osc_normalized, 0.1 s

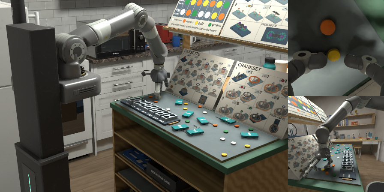R 764 174 24, 11 8 -99, 80 58 14, 26, tips 0 -26 158, 30 125 157, 0 23 160, -30 125 157. Base. Camera -692 -1242 702, 65 69 -32, 73 -69 0

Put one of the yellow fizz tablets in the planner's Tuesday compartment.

[0.000, 0.000, 0.000, 0.000, 0.000, 0.000, 0.75, 0.000, 0.009, 0.000, 0.000, 0.000, 0.000, 0.000, -0.008, 0.000, 0.000, 0.000, 0.000, 0.000, 0.000, 0.000]
